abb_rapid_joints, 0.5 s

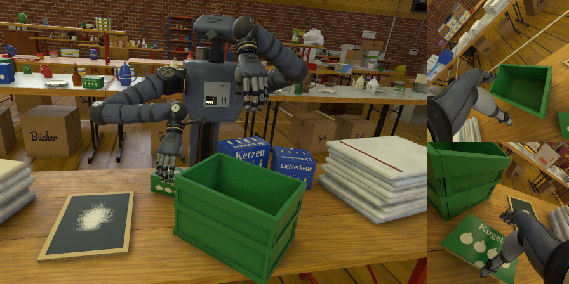R joints 56 56 -66 133 36 -96 96, 464 -211 96, 5 12 -99, 90 -44 -1, 96, tips 19 -27 115, 21 113 121, 3 111 122, -13 109 119, -28 111 97. L joints 108 4 -72 67 66 -97 59, 609 -40 392, 0 0 -100, -100 0 0, 96, tips 15 12 123, 21 -106 124, 4 -106 125, -13 -107 122, -28 -104 102. Torso joints 610. Camera 1346 -298 571, -90 22 -37, 21 98 7
T_ROB_R: MoveAbsJ [55.9,55.7,-65.5,133.1,35.7,-96.4,95.6], vmax, fine, tool0;
T_ROB_R: g_MoveTo 96.0;
T_ROB_R: Set_thumb [18.5,-27.3,115.2];
T_ROB_R: Set_index [20.9,112.5,120.7];
T_ROB_R: Set_middle [3.3,111.2,121.9];
T_ROB_R: Set_ring [-13.2,109.5,118.9];
T_ROB_R: Set_little [-27.8,111.3,97.3];
T_ROB_L: MoveAbsJ [108.1,4.1,-72.4,67.3,66.3,-96.8,58.8], vmax, fine, tool0;
T_ROB_L: g_MoveTo 96.0;
T_ROB_L: Set_thumb [15.1,12.0,123.1];
T_ROB_L: Set_index [21.1,-105.7,124.2];
T_ROB_L: Set_middle [4.0,-106.2,125.3];
T_ROB_L: Set_ring [-12.5,-106.9,121.5];
T_ROB_L: Set_little [-28.1,-104.4,102.2];
Set_torso [609.6];

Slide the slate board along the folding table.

T_ROB_R: MoveAbsJ [58.4,63.3,-61.9,114.0,47.6,-75.7,69.3], vmax, fine, tool0;
T_ROB_R: Set_thumb [15.2,-36.4,106.3];
T_ROB_R: Set_index [21.0,129.8,106.8];
T_ROB_R: Set_middle [4.0,129.5,108.7];
T_ROB_R: Set_ring [-12.8,131.3,104.9];
T_ROB_R: Set_little [-30.9,125.2,83.1];
T_ROB_L: MoveAbsJ [108.0,4.1,-72.5,67.3,66.3,-96.8,58.8], vmax, fine, tool0;
